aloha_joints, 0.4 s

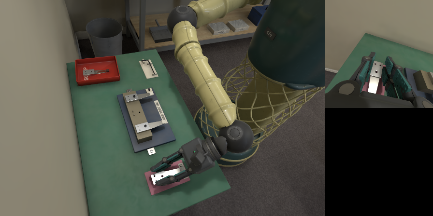R joints 79 -10 87 81 22 87 91, 788 394 55, 85 5 -53, 6 -100 0, 28. Torso joints 638. Camera 891 522 605, -26 -52 -81, -95 30 11
[1.385, -0.171, 1.514, 1.412, 0.381, 1.512, 1.592, 0.25, 0.638]

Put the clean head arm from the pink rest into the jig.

[1.413, -0.138, 1.552, 1.465, 0.404, 1.544, 1.566, 0.00, 0.638]
